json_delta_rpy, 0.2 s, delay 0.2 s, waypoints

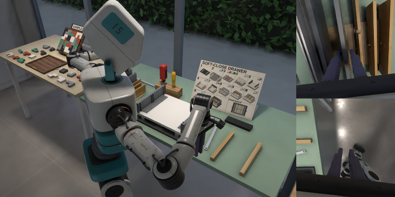R 330 -360 214, 0 0 -100, -94 -35 0, 18. L 235 573 66, 0 0 -100, 50 -86 0, 26. Base. Camera -115 -1039 1027, 27 79 -56, 94 -35 -4

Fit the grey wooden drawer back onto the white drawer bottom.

{"right": {"position": {"x": -0.1, "y": 0.0, "z": -0.4}, "rotation": {"roll": 0.0, "pitch": -0.1, "yaw": 0.5}}, "left": {"position": {"x": 0.0, "y": 0.0, "z": -5.0}, "rotation": {"roll": 0.2, "pitch": -0.2, "yaw": 0.7}}}
